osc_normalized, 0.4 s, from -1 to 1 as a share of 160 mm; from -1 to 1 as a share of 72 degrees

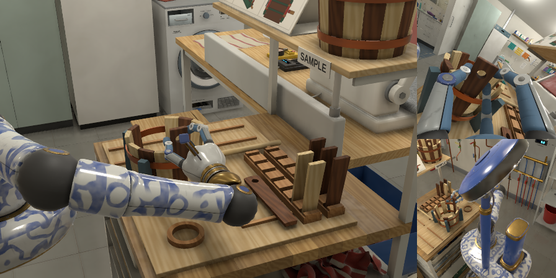R 468 -87 1077, -5 100 8, 100 5 3, 35, tips 0 -37 153, 17 11 147, -17 10 147. Base. Camera 171 -1031 1565, 31 84 -44, 93 -36 -2

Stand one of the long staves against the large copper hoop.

[0.000, 0.000, 0.000, 0.000, 0.000, 0.000, 0.32, 0.000, -0.132, -0.003, 0.046, 0.076, 0.018, -0.025, 0.049, 0.005, 0.000, 0.000, 0.000]
